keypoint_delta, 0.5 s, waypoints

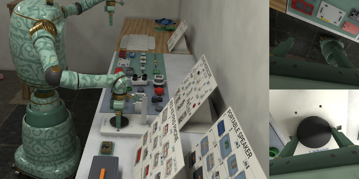R -52 789 1254, 0 100 0, -4 0 -100, 93. L -160 532 2192, 0 100 0, 10 0 -100, 110. Base. Camera 826, 1 44 90, 100 -3 0

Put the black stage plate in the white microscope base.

R502506500496499490499499509 L500500500 B500500500
